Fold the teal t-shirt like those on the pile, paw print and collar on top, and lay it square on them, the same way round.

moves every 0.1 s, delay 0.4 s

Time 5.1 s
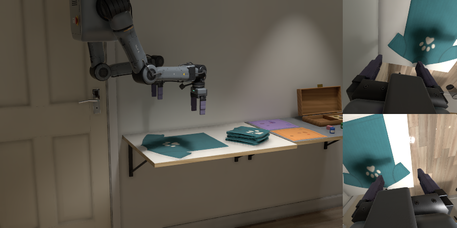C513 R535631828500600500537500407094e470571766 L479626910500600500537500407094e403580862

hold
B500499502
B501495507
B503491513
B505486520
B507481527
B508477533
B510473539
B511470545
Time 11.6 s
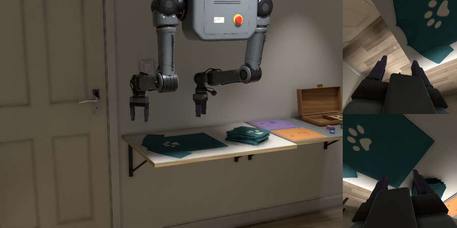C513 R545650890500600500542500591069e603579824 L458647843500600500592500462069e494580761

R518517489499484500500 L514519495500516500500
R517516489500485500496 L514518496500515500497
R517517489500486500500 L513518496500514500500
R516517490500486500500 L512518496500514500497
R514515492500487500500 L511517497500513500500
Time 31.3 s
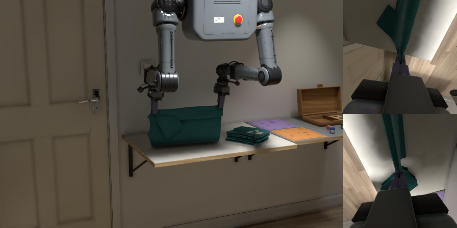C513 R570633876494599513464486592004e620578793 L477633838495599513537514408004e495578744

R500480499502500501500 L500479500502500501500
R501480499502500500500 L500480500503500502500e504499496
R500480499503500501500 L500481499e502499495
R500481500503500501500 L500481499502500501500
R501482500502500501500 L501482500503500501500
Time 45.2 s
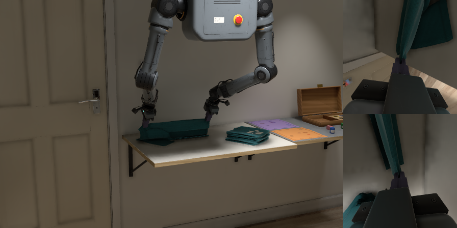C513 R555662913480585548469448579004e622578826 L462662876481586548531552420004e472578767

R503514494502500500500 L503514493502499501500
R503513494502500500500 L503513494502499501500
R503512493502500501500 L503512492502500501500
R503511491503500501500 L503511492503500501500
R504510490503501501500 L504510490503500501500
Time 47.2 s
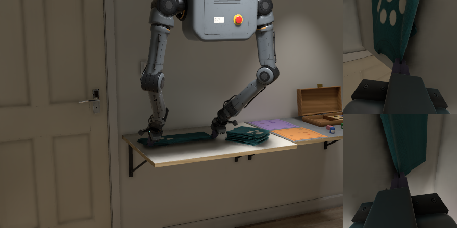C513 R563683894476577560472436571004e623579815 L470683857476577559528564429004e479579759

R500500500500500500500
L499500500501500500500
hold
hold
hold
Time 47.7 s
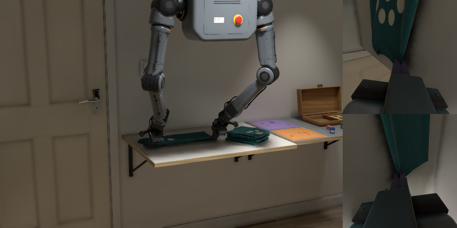C513 R563684893476576560472435571004e623579815 L470684855476577559528564429004e479579758

R500499500500500500510 L500499500500500500510
R500498500500500500518 L500498500500500500518
R501497500 L500497500
R501497500500500500522 L500497500500500500522
R500497500 L500497500
R499497500 L500497500
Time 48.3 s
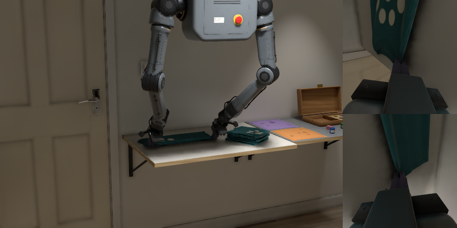C513 R563684893476576560472435571004e623579815 L470684855476576560528565429004e479579758

R501498498 L501498497
R502499495 L503499495
R503498491 L504498492
R504497490 L504497490
R504495490 L504495489
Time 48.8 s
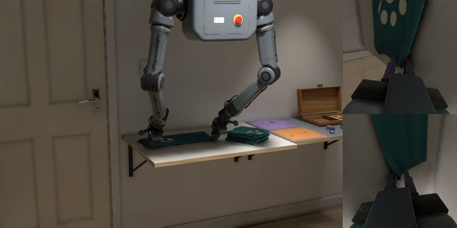C513 R563682893476576560472436571026e624579814 L470682855476576560528565429026e479579757

R503493492 L505493491
R502492492 L505491492499499500500
R500490493499499499500 L507490492e504498487
R499488493498498498500 L508488492499498499500e505497486
R498486494497498498500 L510487492497497497500
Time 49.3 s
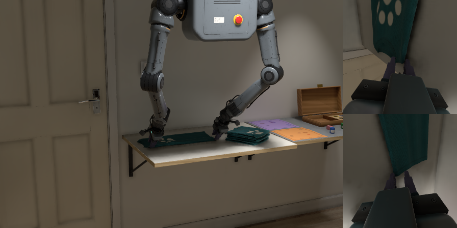C513 R565680888476577560472436571026e628578810 L472681851476576560528565429026e478578752

R497486494496497497500 L510485493496497497500
R496485495496496497505 L511484493496496497505
R494483496496495496500 L514484494495495496500
R493482496494494496509 L516483495494495496509
R491482498494494496500 L516483496494494495500
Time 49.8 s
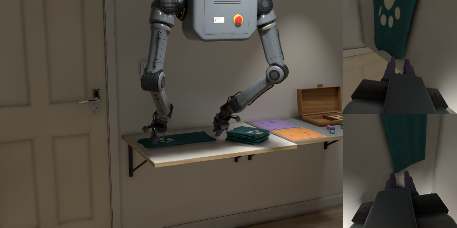C513 R565674884476579557469438572026e633577807 L476674846476579557532562428026e480577744

R490483498494494495506 L518483497494494495506
R488483498493494494500 L518482498493494495500
R488482499492493494505 L520483499492493494506
R488484499492493494500 L521484501492493494500
R488485499492493494506 L521485501493493495506
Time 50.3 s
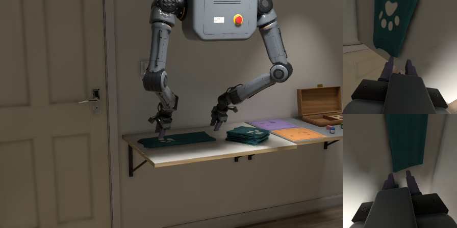C513 R562665882477585547457448574035e638575809 L484665843478586546543551426035e483576740

R486486498492493495500 L520486502493493495500
R487487498493493495506 L521487503492493494505
R487488498493493494500 L522489504492493494500
R487490498492493494504 L521490504492493494504
R487492498492493495500 L519492504493493495500
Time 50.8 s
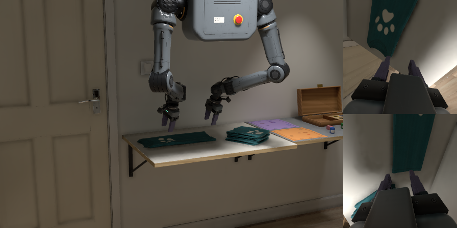C513 R555656881483594531442465574052e634576813 L495655842482593531557536426052e489577743

R488494497493494495503 L518494505493494495503
R490495497494495495500 L518495505493494495500
R490497498494495495500 L517496505494494495500
R491498498495495496500 L515498505495495496500
R492498497495495496500 L512499505495496497500
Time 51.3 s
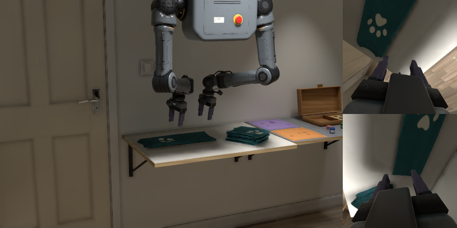C513 R548649880490598515430482569062e621579814 L507649844490598515570518431061e492580754

R494499497496496497500 L511499503496497497500
R495499498497497498500 L509499503497497497500
R497500498498498498500 L507500502498498498500
R498500500 L503500501499499499500
L501500500
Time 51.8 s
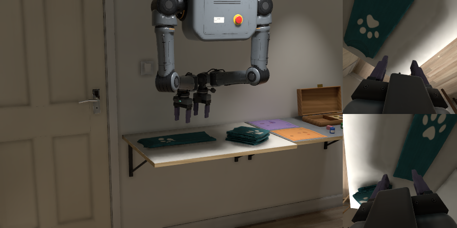C513 R542648878497600504422496562065e609580816 L516648847497600503578505437064e496580764

R499500499499500500500
hold
R500500500
hold
B501497505
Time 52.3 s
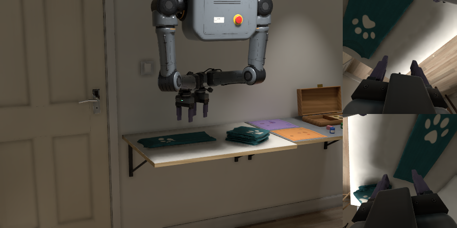C513 R541647877500600501420500560065e605580817 L519647848500600500580500440064e498580766

B503491513
B504485523
B506479532
R500500500 B508473541
B510468549
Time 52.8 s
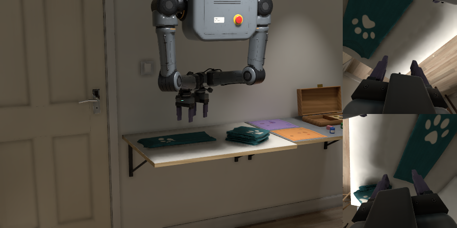C513 R540647877500600500420500560065e605580817 L519647848500600500580500440064e499580766

B512463556
B514459562
B515456567
L500500501 B516453572
B517451575
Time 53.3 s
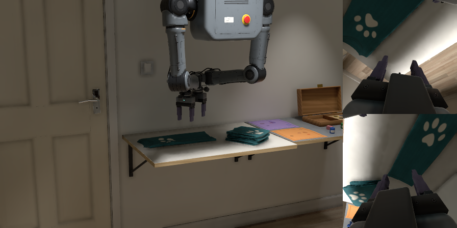C513 R537647883500600500412500548065e609580833 L520647851500600500588500452064e511580767

B518450577
B518449578
B518449578
B517450577
B517452575
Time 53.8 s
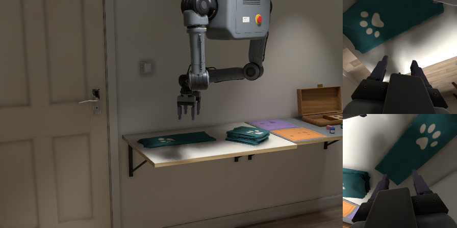C513 R530648893500600500403500526065e612580864 L521647857500600500597500474064e535580775

B516454571
B515457567
B513460561
B511465554
B510470547
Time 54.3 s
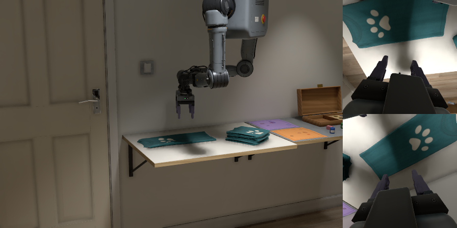C513 R517647902500600500400500493065e605580899 L520647866500600500600500507064e558580791

B508474539
B506480530
B504486521
B502492512
hold
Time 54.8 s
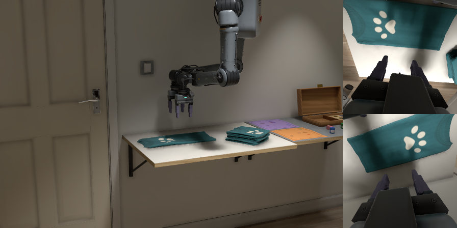C513 R507647906500600500404500471065e593580922 L518647871500600500596500529064e572580807

hold
hold
hold
R500502500 L500502500
R500504500 L500504500
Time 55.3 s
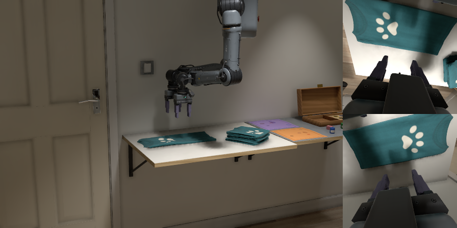C513 R503647907500600500407500464065e588580929 L517647873500600500593500536064e575580812

R500506500 L500506501
R500509499 L499509501
R500513499 L499513500
R499515499 L500515500
R499516500 L499517500
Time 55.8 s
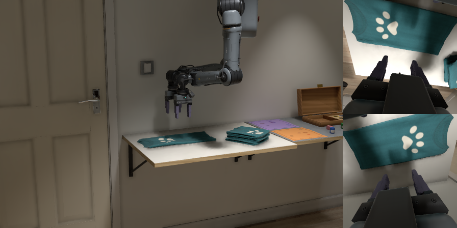C513 R503648907500600500407500464065e588580929 L517648872500600500593500536064e576580813

R499518499 L499518500
R500520499 L499519501500499500500
R500521498500499500500 L499521501
R499521499 L499521500
R500521499 L499521500
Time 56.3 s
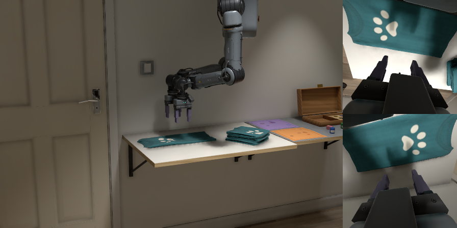C513 R503656906500600500407500464065e586580932 L516656873500600500593500536064e579580818

R500521499 L499521501e496499504
R500521500 L499521501e493501500
R499520499 L499520499e493501499
R500519499 L500519500e493501499
R500517500 L500517500e492500499
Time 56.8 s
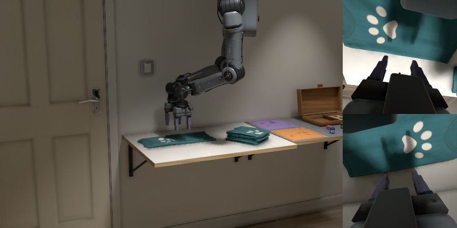C513 R503666906500600500407501463065e581579934 L516666873500600500593500537064e580578825

R500515500 L500515500e493500501
R500513500 L500513500e494500502
R500510500 L500510500e494500500
R500507500 L500507500e495500498
R500505500 L500505499e496500498
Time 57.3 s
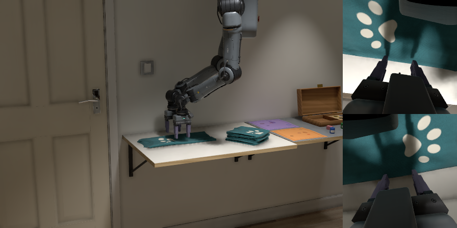C513 R503679905500600500407500463065e575578933 L515679873500600500593500537064e575579825

L500502500
hold
hold
hold
hold
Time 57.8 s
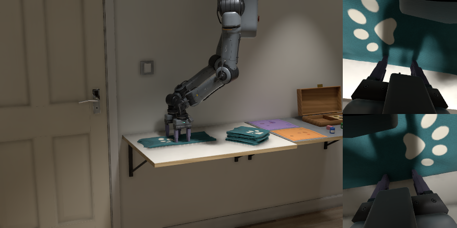C513 R503684905500600500407500463065e572577931 L516684873500600500593500537064e572579825

R500501500
R500503500 L500503500
R500505499 L500506500
R500506500 L499506500
R500504500 L500506500
L501505500
R501501500
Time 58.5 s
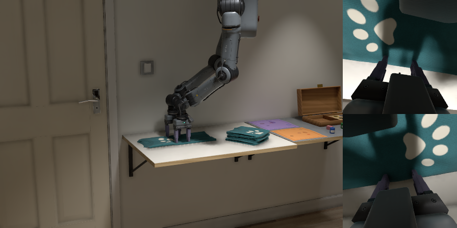C513 R503684905500600500407500463065e571577931 L516684873500600500593500537064e572579825

R501502501
hold
R501502501
hold
hold
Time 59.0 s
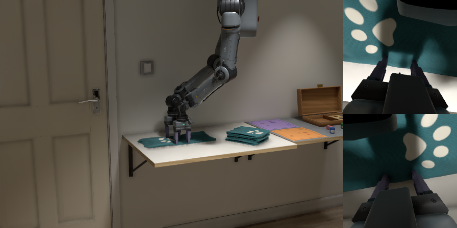C513 R503686905500600500407500463065e570576930 L515686873500600500593500537064e571578826

R501502501
L501502499
hold
R501503501
hold
hold
R501502501
L501503500
R501502501500500500492 L501503500500500500492
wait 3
R501503500
L501503499
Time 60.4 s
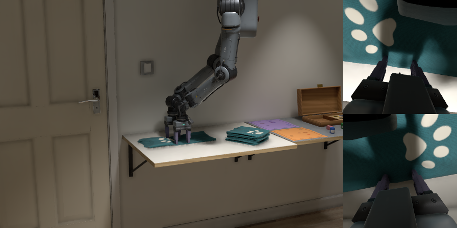C513 R503686905500600500407500463065e569576930 L515686873500600500593500537064e571578826

R501502501500500500492 L501503499500500500492
hold
R502503501
hold
R502502501501500500492 L502503499500500500492
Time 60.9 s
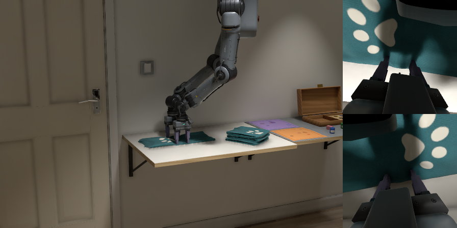C513 R502686905500600500407500463050e569576930 L515686874500600500593500537050e571578826

hold
R502503500500500500497
hold
R502503501500500500492 L502503498500500499492
hold
L502504499499500500497
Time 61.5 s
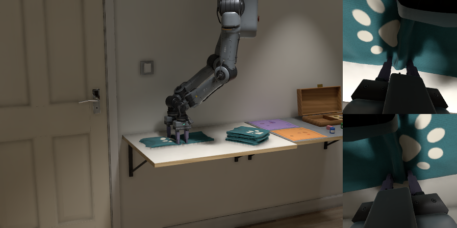C513 R502686905500600500407500463039e569576930 L515686874499600500593500537041e571578826

hold
R502503501500500500492 L502503498500500500492
hold
R502502500
hold
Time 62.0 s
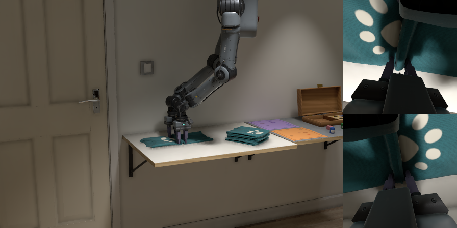C513 R502686905500600500407500463032e569576930 L515686874500600500593500537031e570578826

R501503500500500500492 L502504498500500499492
hold
hold
L503503499499500500500
R502502501500500500493 L503503499499500500493
L502504498
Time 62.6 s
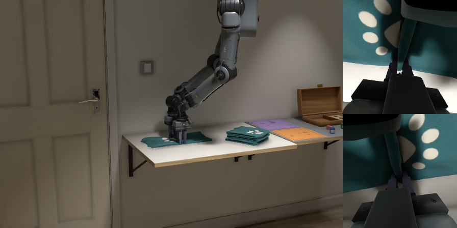C513 R502686905499600500407499463017e569576930 L515686874500600501593500537017e570578826

R502503500500500500496 L502504498500500500496
hold
R502503500501500499497 L502503498500500499497
hold
L502504498500500500497
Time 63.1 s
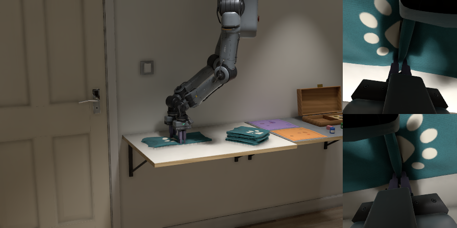C513 R502686905499600500407499463011e570576931 L515686874500600500593500537011e570578826

hold
R502502501500500500497 L502503498
R502503501
hold
hold
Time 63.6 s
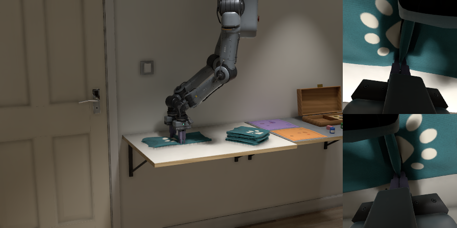C513 R502686905500600500407500463006e569576930 L515686874500600501593500537007e571578826

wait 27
Le496500497
Le492502490
Le489503485
Le487503484
Le485502485
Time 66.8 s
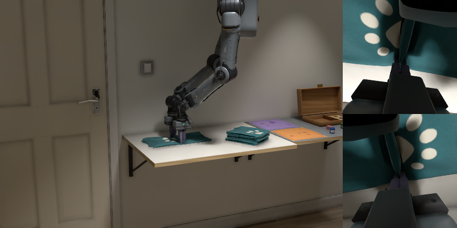C513 R502686905500600500407500463006e569576930 L515686874500600501593500537007e571578826

Le484501487
Le483500488
Le481499490
Le480498492
Le479497493
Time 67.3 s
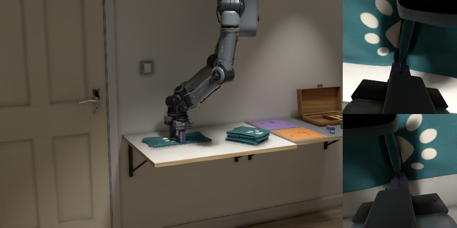C513 R502686905500600500407500463006e569576930 L515686874499600500593500537007e565579818

Le479496495
Le478495497
Le478495499
Le478494500
Le478493502
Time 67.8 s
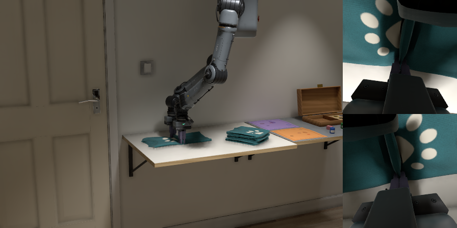C513 R502686905500600500407500463006e569576930 L515686874499600501593501537007e555578812

L502503499e478492504
Le478492506
Le479491507
Le480490508
Le481490510
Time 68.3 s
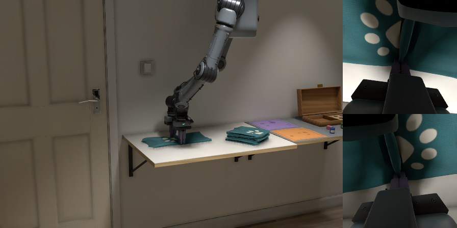C513 R502686905500600500407500463006e569576930 L515686874499600501593501537007e544575811

Le482489511
Le483489512
Le484489513
Le486490513
R502502500500501500500 L502502498499500499500
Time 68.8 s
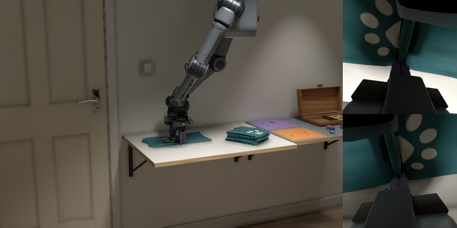C513 R502686905500600500407500463006e569576930 L515686874499600501593501537007e532570814

R501501500 L501501498
R501499500 L501499498
R500496500 L500496498499501500500
R499493500 L499493498
R497490499 L498491499
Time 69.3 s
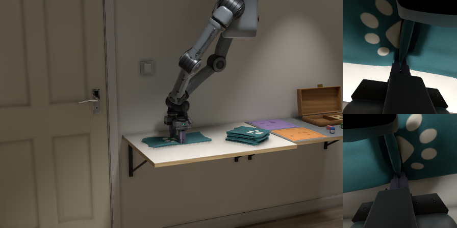C513 R502686905500600500407500463006e569576930 L515686874500600500593500537007e524565819

R497489498499500501500 L497489498
R497487499 L497487498499500501500e491494493
R497486500 L497486499e491493493
R496484499500501501500 L497485499e492494492
R496483498 L496483498
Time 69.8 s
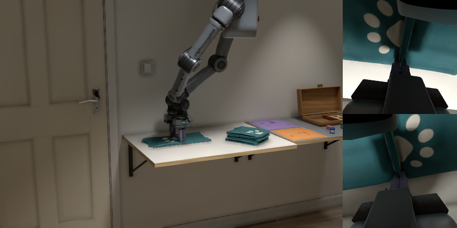C513 R502684905500600500407500463006e571577931 L515684873500600499593501536007e523564817

R497482499500500501500 L497482498500500501500
R496481499 L496481498
R496481499499500501500 L497481499499500501500
R496480498 L496480499499500501500
R496479499500500501500 L496478499
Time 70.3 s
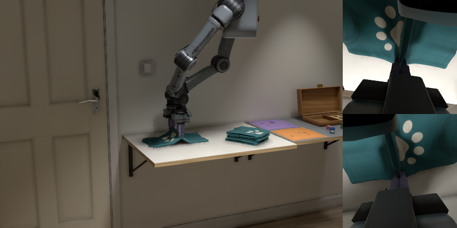C513 R500675904498600499407498464006e576578933 L513675872499600499593502536007e518560812

R496478498500500501500 L496478497499500501500
R496477499499500501500 L497478498499500501500
R497477499499500501500 L497478499499500501500
R497478499 L497477498499500501500e492491497
R497477499500500501500 L497477499499500501500e489488498
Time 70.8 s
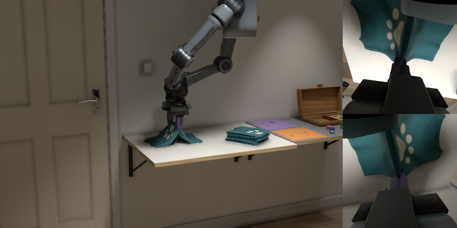C513 R498663903496600498407495463006e580579934 L511663871496600498593504537007e514557806

R497477499500500502500 L497477499499500501500e490489499
R498478499 L498477499499500501500e492491498
R498478499499501501500 L498478499500500501500e493492498
R497477499 L497478499500500501500e490488500
R498478500500500501500 L498478499499500501500e487484504
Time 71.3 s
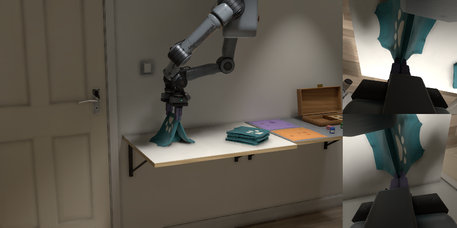C513 R496650903494600497407493463006e583579931 L509650870494600497593507537007e510553804

R498479500 L499479499499500501500e486481506
R499480500500500501500 L500480500499500501500e486480506
R499480499499500501500 L499481499499500501500e487480506
R499481500499500501500 L499481500e488479506
R499483500500500501500 L499482499499500501500e488479506
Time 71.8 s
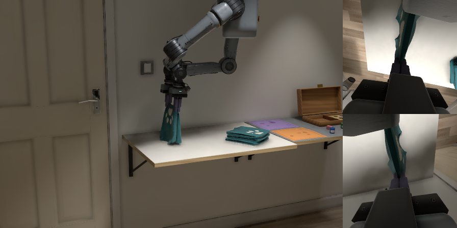C513 R495637902491600496407490464006e585580927 L507637870491600496593510537007e504546803

R499484500500500501500 L499484499e489479507
R500485500 L500485500e491481505
R500486500500500501500 L500486500e493484505
R499488500 L500488500499500501500e494487504
R499490500 L500490500e495488504
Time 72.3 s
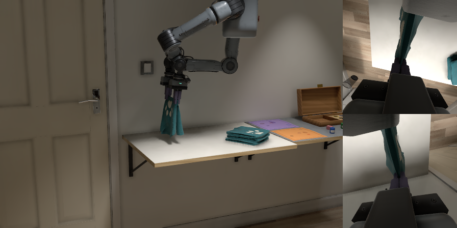C513 R494626902489599495408488464006e587580921 L507627870489599495592512537007e497535807

R499491500 L500491500e495487504
R500493500500500501500 L499493500e496489504
R500495500 L500495500e497491503
R500497500 L501497500e497491503
Le498494502
